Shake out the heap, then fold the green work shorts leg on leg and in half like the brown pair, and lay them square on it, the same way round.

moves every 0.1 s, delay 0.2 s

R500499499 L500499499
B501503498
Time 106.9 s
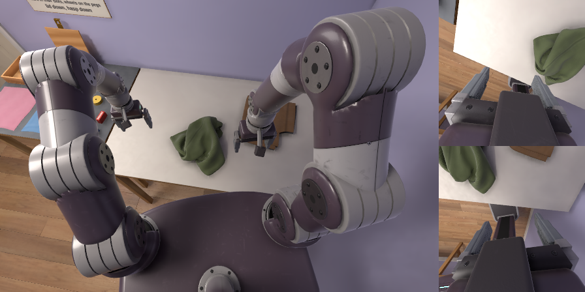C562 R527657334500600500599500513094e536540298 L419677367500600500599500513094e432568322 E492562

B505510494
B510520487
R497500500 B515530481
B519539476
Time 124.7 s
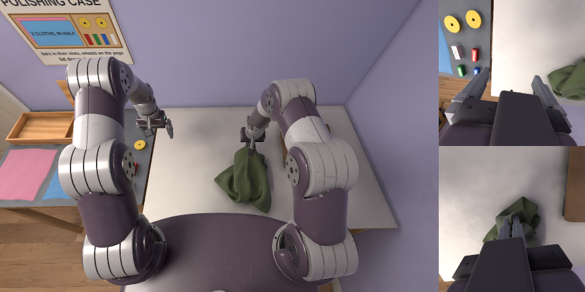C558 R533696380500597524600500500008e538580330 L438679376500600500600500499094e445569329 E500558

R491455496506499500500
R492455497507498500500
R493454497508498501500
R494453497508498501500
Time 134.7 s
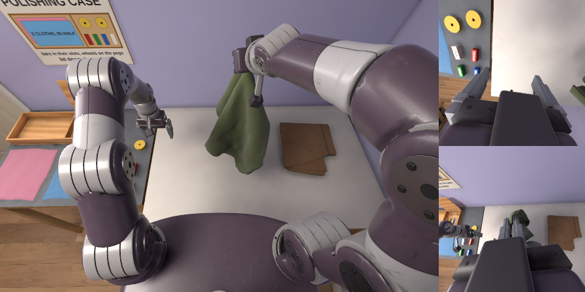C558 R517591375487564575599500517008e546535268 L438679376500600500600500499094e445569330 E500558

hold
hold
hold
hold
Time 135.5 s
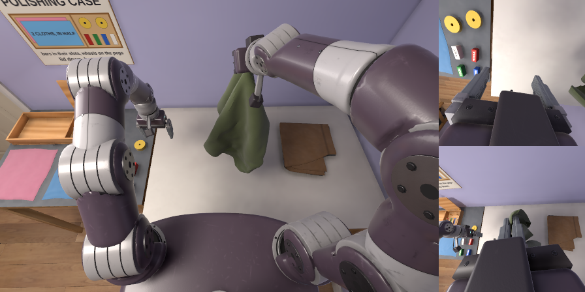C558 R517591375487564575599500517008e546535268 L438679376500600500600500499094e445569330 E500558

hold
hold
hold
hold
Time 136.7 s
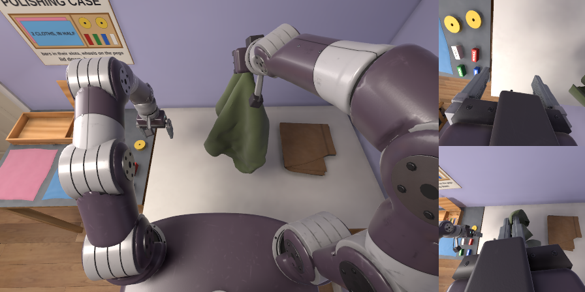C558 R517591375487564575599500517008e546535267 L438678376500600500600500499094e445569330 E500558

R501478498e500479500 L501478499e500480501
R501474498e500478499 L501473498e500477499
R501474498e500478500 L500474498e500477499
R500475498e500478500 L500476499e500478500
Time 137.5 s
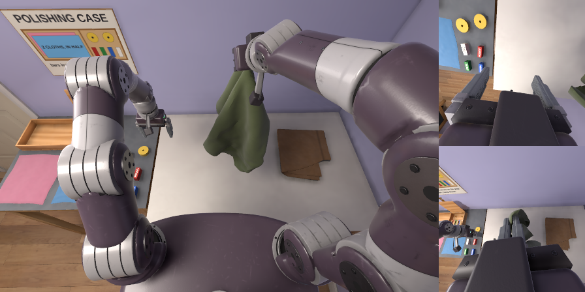C558 R517589375487564575599500517008e547535267 L438677376500600500600500499094e445568329 E500558

R501479498e500479501 L500479498e500480501
R501478498e500478500 L500478498e500480501
R500479498e500479501 L501479499e500480501
R500482498e500480502 L501483499e500483503
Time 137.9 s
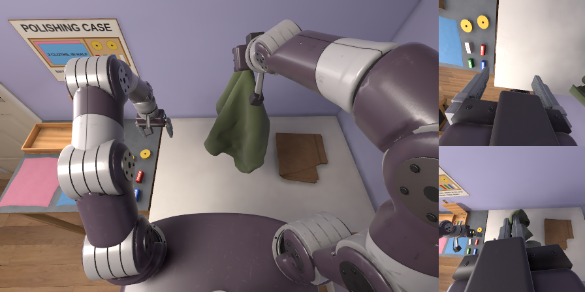C558 R517589375487564575599500517008e547535267 L438677376500600500600500499094e445568329 E500558

R501489499e499485502 L500490499e500490503
R501496499 L500496499
hold
hold
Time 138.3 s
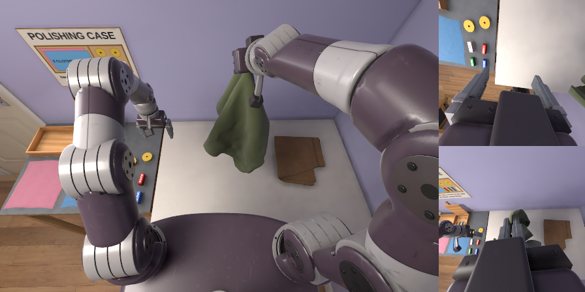C558 R517591375487565575599500517008e546535268 L438679376500600500600500499094e445569330 E500558

hold
hold
hold
hold
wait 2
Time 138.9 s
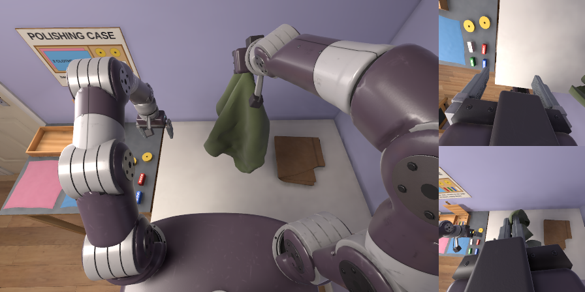C558 R517591375487564575599500517008e546535267 L438679376500600500600500499094e445569330 E500558

hold
hold
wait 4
R500502498500497498500
R500505498499494496500
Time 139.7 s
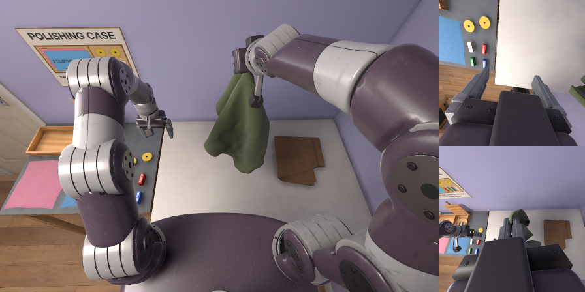C558 R517591375487564575599500517008e546535268 L438679376500600500600500499094e445569330 E500558

R501509499498491493500
R501512499497489491500e497495511 Le500500499
R501514499497488490500
R500513498497487489500
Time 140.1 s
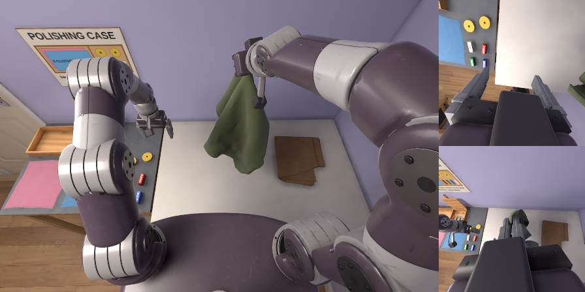C558 R517595376485567572596493527008e546534270 L438679376500600500600500499094e445569330 E500558

R501514498497487489500
R501513498497488490500
R501513498497488490500
R501513499497488489500
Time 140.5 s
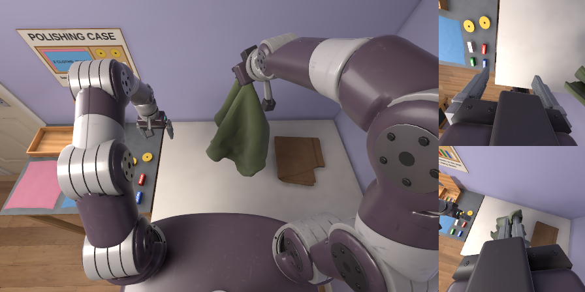C558 R517602376483573566587480545008e545534275 L438679376500600500600500499094e445570330 E500558

R502513499497487489500
R502512499497487490500
R502513498496488490500
R502512498497488489500
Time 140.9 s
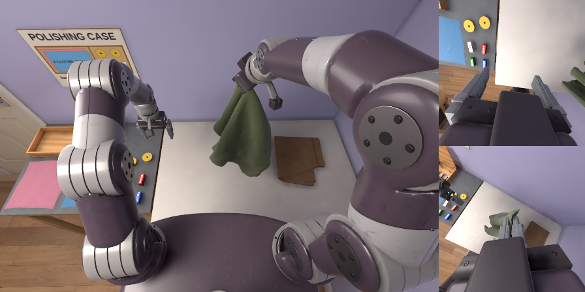C558 R518608376483579559572469562008e544535279 L438679376500600500600500499094e445570330 E500558

R501511499498488489500
R501510499498487490500
R501509499498487491500
R502508499499486492500
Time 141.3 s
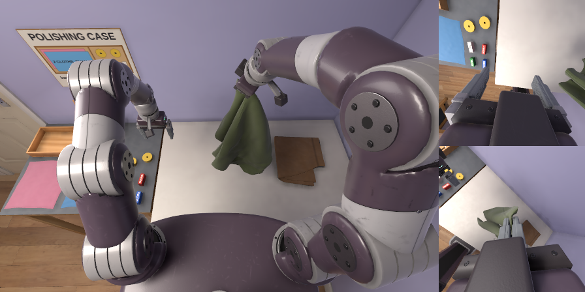C558 R518614376486584552554462575008e542537284 L438679376500600500600500499094e445570329 E500558

R502508499500485492500
R501507499500486492500
R501506499500486492500
R501506498500485492500
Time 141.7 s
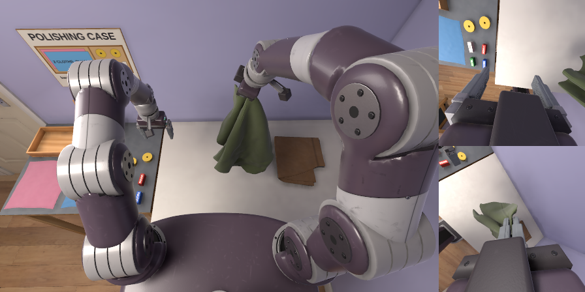C558 R518619376485586548532458585008e542538287 L438679376500600500600500499094e445570329 E500558

R501506499500486492500
R501506499500486492500
R501507499499485492500
R502507499499485492500
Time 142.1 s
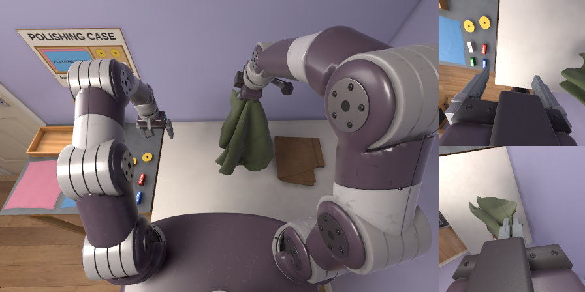C558 R519622376486588545507456590008e541539290 L438679376500600500600500499094e445570329 E500558

R502506499500486492500
R502505499500486492500
R501505499500486492500
R502505499500486492500
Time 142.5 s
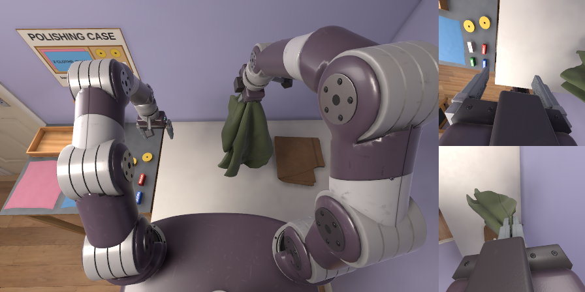C558 R519626377487591540482458589008e541540293 L438679376500600500600500499094e445570329 E500558

R502505499500485492500
R501505500500485493500
R501504500500486493500
R501503499501485493500
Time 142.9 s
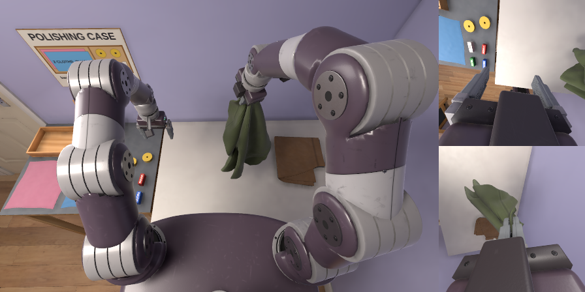C558 R519628377489592537458462582008e540541296 L438679376500600500600500499094e445570329 E500558

R501502499502485494500
R501501499502485494500
R501501500501485494500
R500501500501485494500
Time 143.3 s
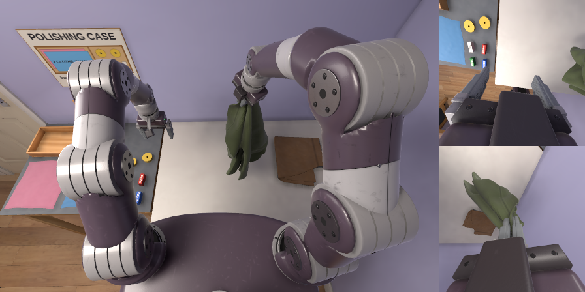C558 R520630377490593536440465572008e540542297 L438679376500600500600500499094e445570329 E500558

R500500500501485494500
R501500500502485494500
R501500500502484494500
R501501499501485494500
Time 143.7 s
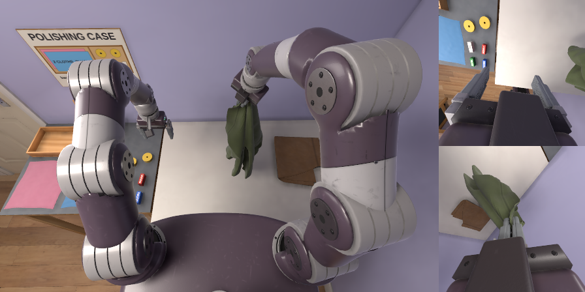C558 R519631378490593535422471556008e539543298 L438679376500600500600500499094e445570329 E500558

R501500499501485494500
R501500500501485494500
R500500500502485494500
R500501500502485494500
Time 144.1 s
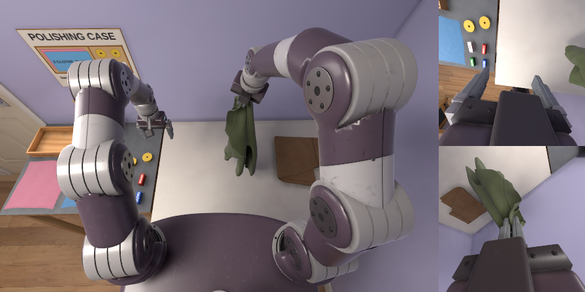C558 R520632379490594534408479532008e539543300 L438679376500600500600500499094e445570329 E500558

R501501499502484494500
R501500499501485495500
R501499500501488496500
R501499500501492497500
